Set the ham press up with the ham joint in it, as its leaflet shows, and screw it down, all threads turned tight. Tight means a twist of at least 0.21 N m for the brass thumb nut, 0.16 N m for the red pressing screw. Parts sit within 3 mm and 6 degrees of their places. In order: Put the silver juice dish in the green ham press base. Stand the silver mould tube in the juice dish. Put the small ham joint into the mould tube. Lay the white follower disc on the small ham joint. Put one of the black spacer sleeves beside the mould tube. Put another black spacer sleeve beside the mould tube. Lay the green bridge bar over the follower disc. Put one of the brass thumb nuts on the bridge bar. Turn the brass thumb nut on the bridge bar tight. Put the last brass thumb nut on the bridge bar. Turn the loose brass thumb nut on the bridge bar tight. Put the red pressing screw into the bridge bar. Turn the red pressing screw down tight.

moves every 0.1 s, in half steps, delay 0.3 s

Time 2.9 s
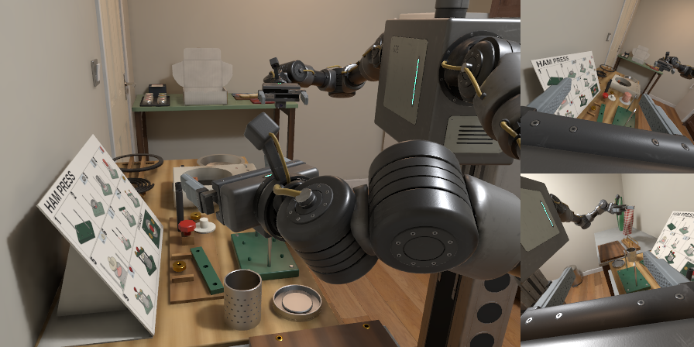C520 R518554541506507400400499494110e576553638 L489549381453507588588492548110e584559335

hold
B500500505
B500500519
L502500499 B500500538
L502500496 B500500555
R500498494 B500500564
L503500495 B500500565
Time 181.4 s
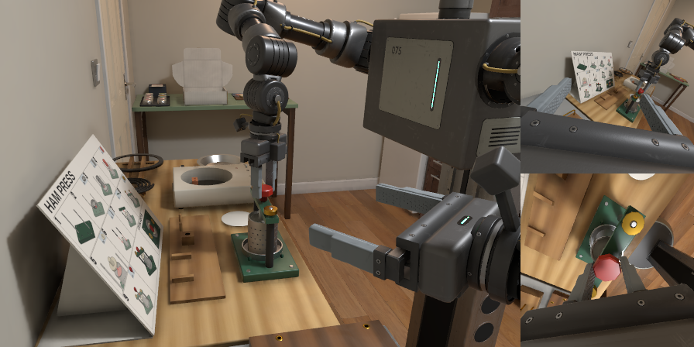C520 R503593466500600500566500575041e488497519 L523549351430507571571491570110e627559333

R500500500500620500500e502494499
R500500500500612500500
R500500500500574500500e500494503
R500500500500534500500
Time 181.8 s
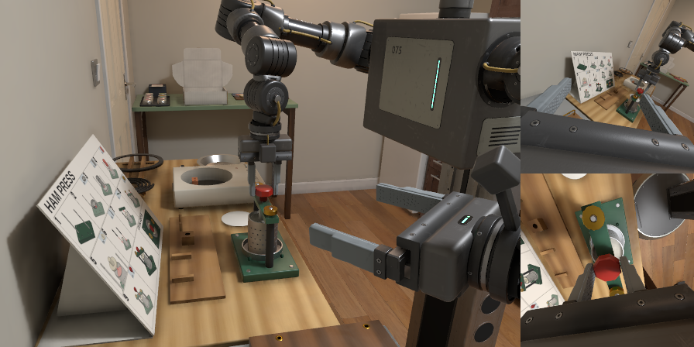C520 R503593466500600500600500507041e487500520 L523549351430507571571492570110e627559333

hold
hold
hold
R500500500500500500510
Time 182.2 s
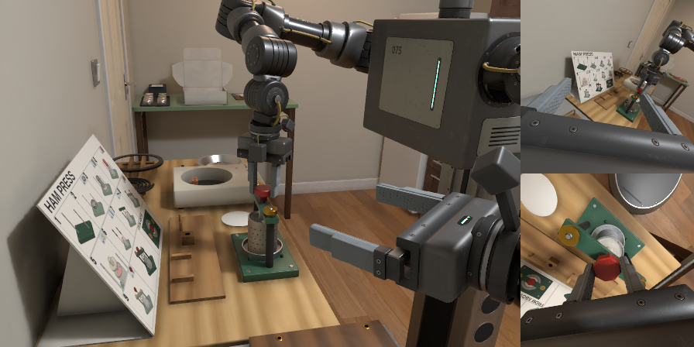C520 R503593466500600500590500455041e487499519 L523549351430507571571492570110e627559333

hold
hold
hold
R501500502500476500500
R501500502500434500500
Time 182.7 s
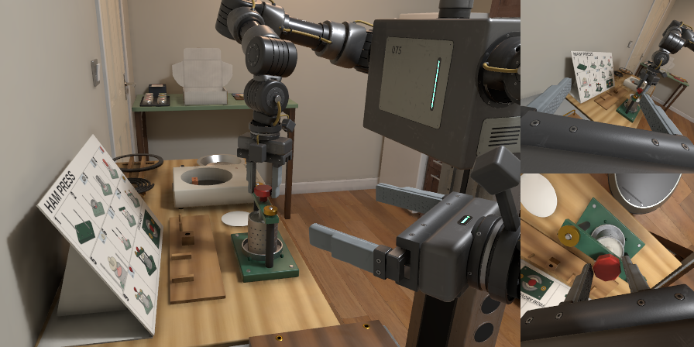C520 R503593466500600500589500455051e487499519 L523549351430507571571492570110e627559333

R500500500500400500500
R500500500500384500500e504480499
R498498501500382500500
R498498501498382501500
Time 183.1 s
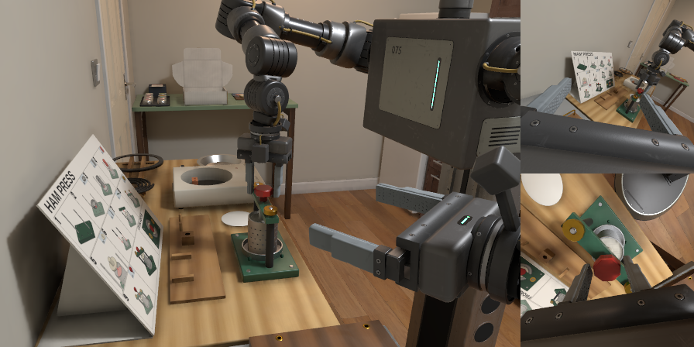C520 R503593466500600500598500480051e487499519 L523549351430507571571492570110e627559333

R501500502500382500500e508480493
R500500500500382500500
R500498500501382502500
R500500500498380501500
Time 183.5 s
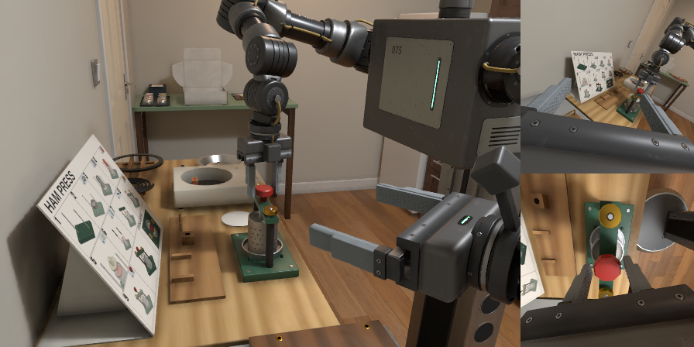C520 R503593466500600499578500563051e488495519 L523549351430507571571492570110e627559333

R501500502498380501500e509480495
R500500503500382500500
R500498500501382502500
R499498498500382500500
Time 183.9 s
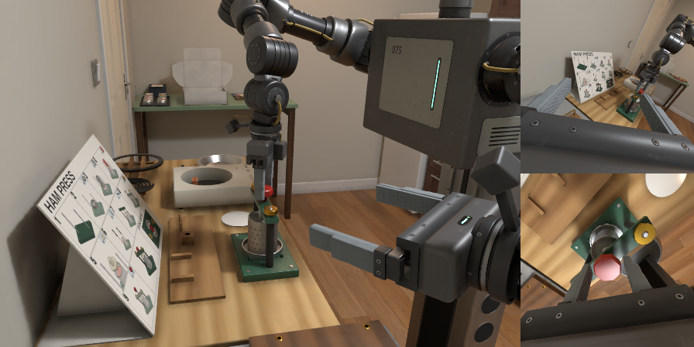C520 R503593466500600499511501599051e490491517 L523549351430507571571491570110e627559333

R500500500500380500500e509480492
R501500502500382500500
R501500502500382500500
R500500500500382500500
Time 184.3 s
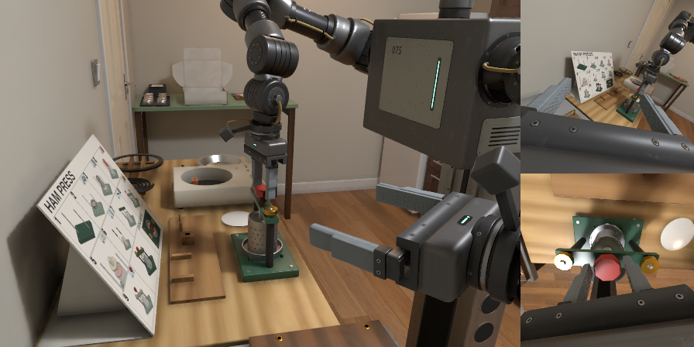C520 R503593466500600500438500578051e491488516 L523549351430507571571492570110e627559333

R498500501500382500500e512480492
R500500500498380501500
R500498500498382501500
R500500500500382500500
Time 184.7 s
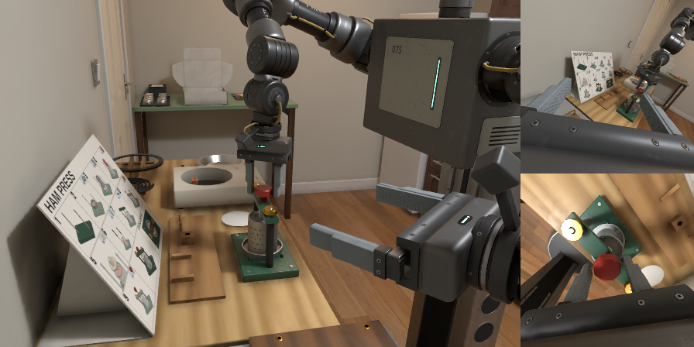C520 R503593466500600500401500511051e493485514 L523549351430507571571492570110e627559333

R498500501500382500500
R500500500500380500500e502498499
R500500500500404500500
R501500502500448500500
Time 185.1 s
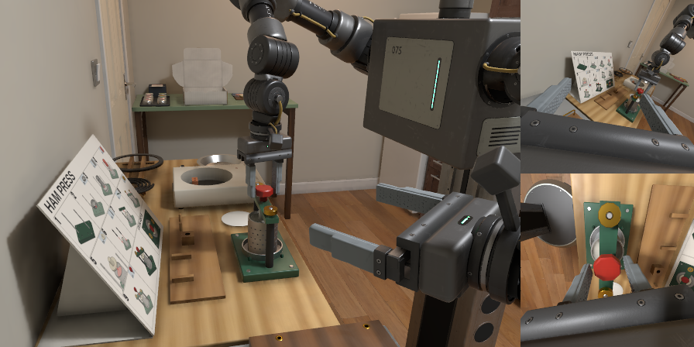C520 R503593466500600500416500446051e495482513 L523549351430507571571492570110e627559333

R501500502500482500500
hold
hold
R498500501500502500482
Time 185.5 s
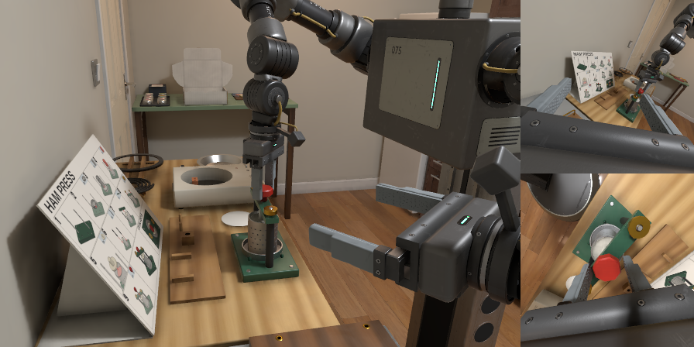C520 R503593466500600499455500411051e495482512 L523549351430507571571492570110e627559333

hold
hold
hold
R500500500500506500500
R500500500500546500500
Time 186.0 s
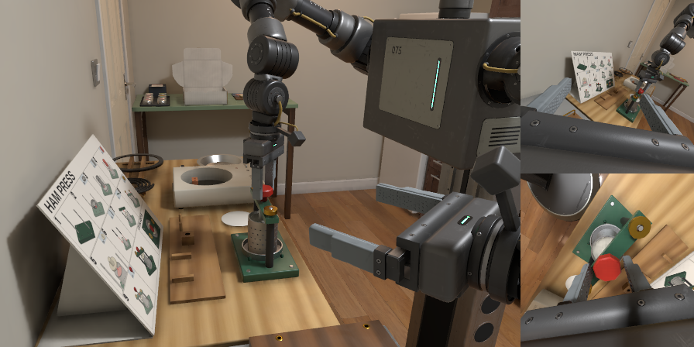C520 R503593466500600499455499411041e495482513 L523549351430507571571492570110e627559333

R500500500500590500500
R500500500500620500500
R500500500500624500500
R500500500500624500500e491516505
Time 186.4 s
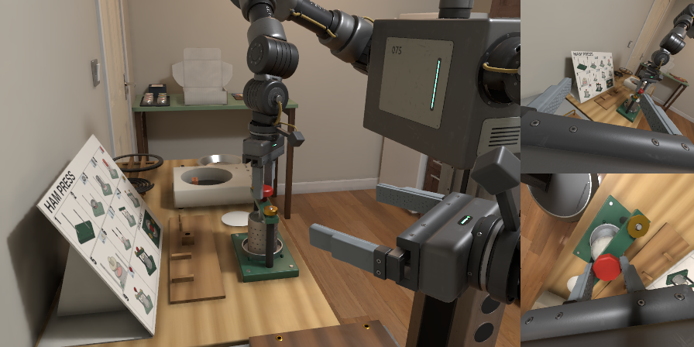C520 R503593466500600500440500420041e494483513 L523549351430507571571492570110e627559333

R500500500500624500500
R500500500499626498500
R500500500499626498500
R500500500499626498500e491516511
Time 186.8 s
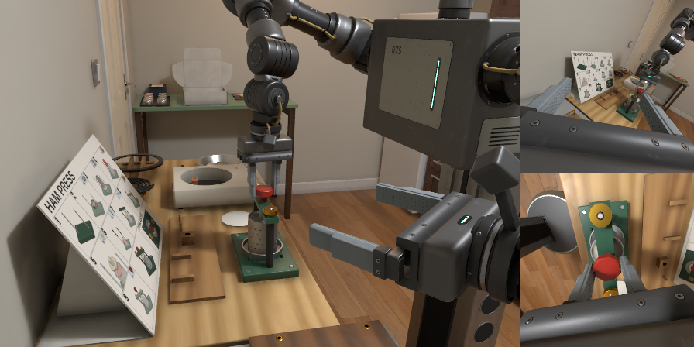C520 R503593466500600500401500489041e492487515 L523549351430507571571492570110e627559333

R500500500499626498500
R500500500499628498500
R500500500499626498500
R500500500499626498500e492518507
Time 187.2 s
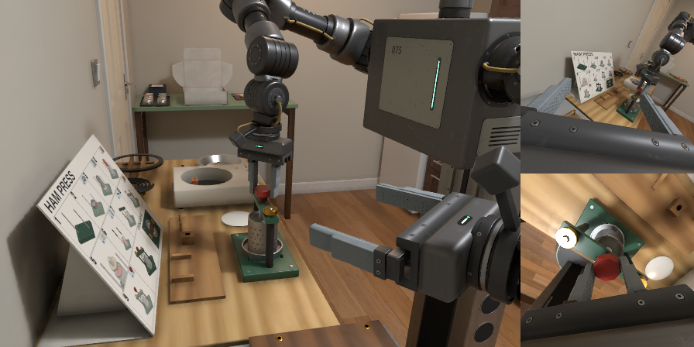C520 R503593466500600500425500566041e490490516 L523549351430507571571492570110e627559333

R500500500499626498500
R498500501499626498500
R498500501500626500500
R498500501500626500500e494516505
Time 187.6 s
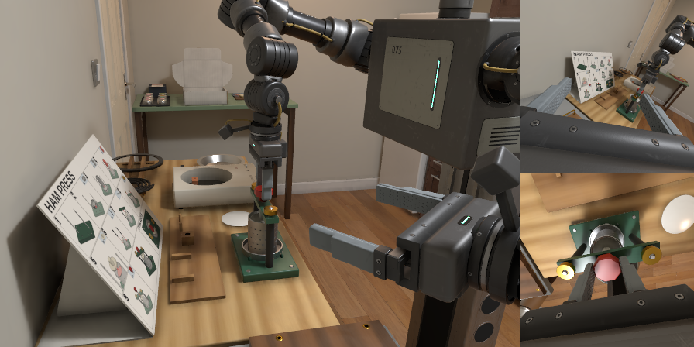C520 R503593466500600500498500600041e489494518 L523549351430507571571492570110e627559333

R498500501500622500500
R498500501500606500500
R498500501500588500500
R498500501500578500500e498506501
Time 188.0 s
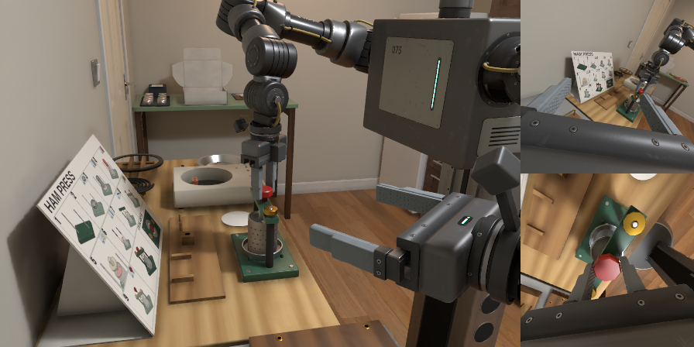C520 R503594466500600500573500569041e487498519 L523549351430507571571492570110e627559333

R498500501500576500500
R500500503500574500500
R500498503500572500500
R500498503500572500500e503492497
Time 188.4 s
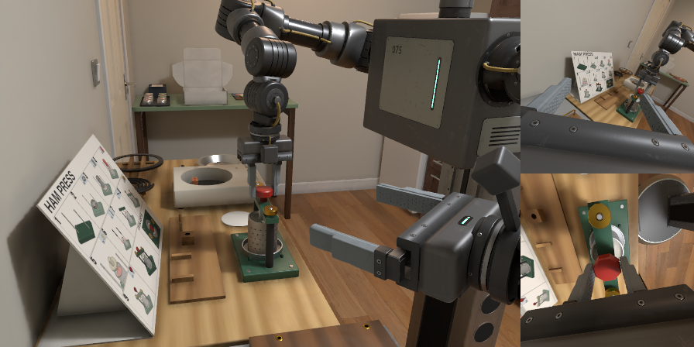C520 R503594466500600500599500516041e487500520 L523549351430507571571492570110e627559333

R501498502500570500500e505482496
R501498502500550500490
hold
hold
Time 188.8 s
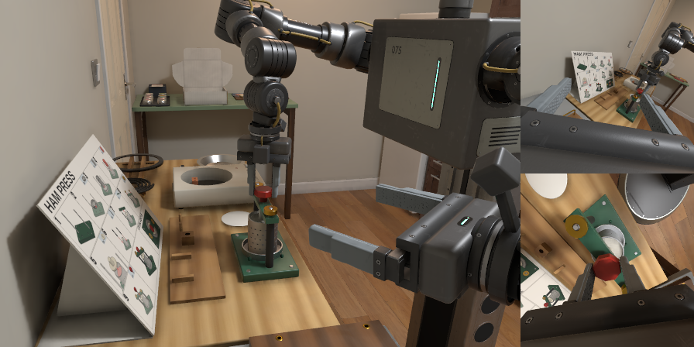C520 R503594466500600500595500469041e487500519 L523549351430507571571491570110e627559333

hold
hold
hold
hold
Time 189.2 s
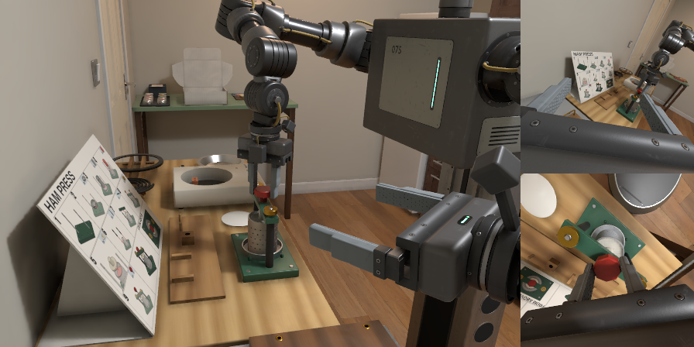C520 R503594466500600500589500455041e487499519 L523549351430507571571492570110e627559333

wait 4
R500498500500502500510
hold
hold
hold
R501490502
R501474502
R506454510
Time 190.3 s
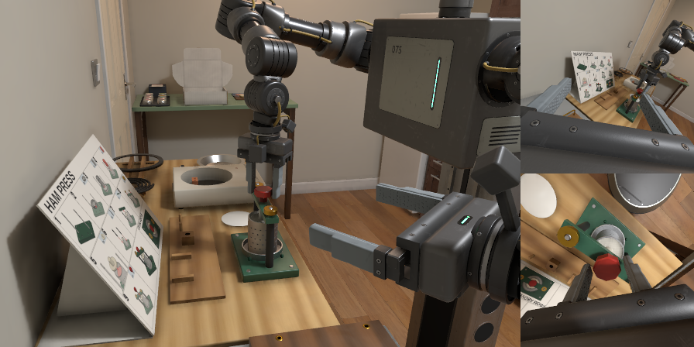C520 R503593466500600500589500454051e487499519 L523549351430507571571492570110e627559333

R514440528
R518436556500500500523e506446556
R514442586e505448584
R509454604500500500526e503458604
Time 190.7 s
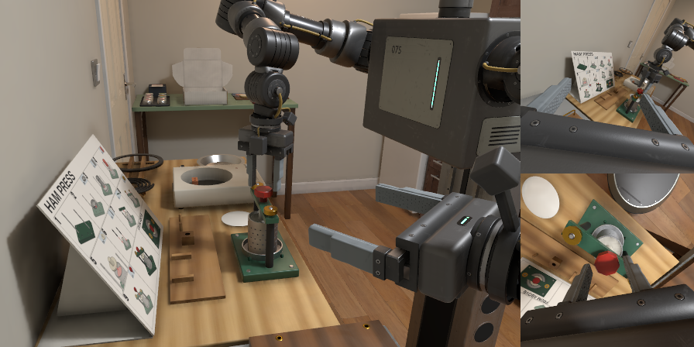C520 R504586468500600500589500454051e488494522 L523549351430507571571491570110e627559333

R507460608e504468611
R507466593e508474597
R507472568
R505482539
